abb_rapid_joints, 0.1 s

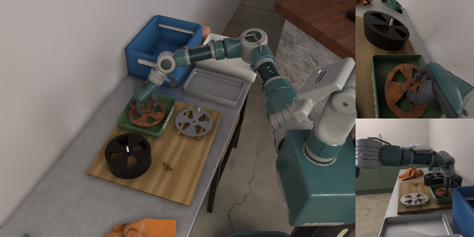R joints -44 99 32 88 119 -45 -31, 519 -436 38, -2 6 -100, 91 42 1, 20, tips 17 23 124, 15 70 126, 6 45 63, -11 43 56, -22 42 51. Torso joints 584. Camera 410 461 976, -1 -67 -74, -100 2 0
MoveAbsJ [-44.0,99.3,31.7,88.3,119.3,-45.0,-31.4], vmax, fine, tool0;
g_MoveTo 19.6;
Set_thumb [17.0,22.8,124.4];
Set_index [15.4,70.1,125.6];
Set_middle [6.2,44.8,62.8];
Set_ring [-10.6,42.7,55.7];
Set_little [-22.1,42.0,50.9];
Set_torso [584.3];

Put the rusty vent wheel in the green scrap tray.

MoveAbsJ [-44.7,99.5,31.8,87.8,120.5,-44.7,-32.2], vmax, fine, tool0;
g_MoveTo 5.3;
Set_thumb [17.0,28.8,123.4];
Set_index [15.4,64.1,124.6];
Set_middle [6.2,44.5,63.0];
Set_ring [-10.8,42.9,55.4];
Set_little [-21.7,42.1,51.1];
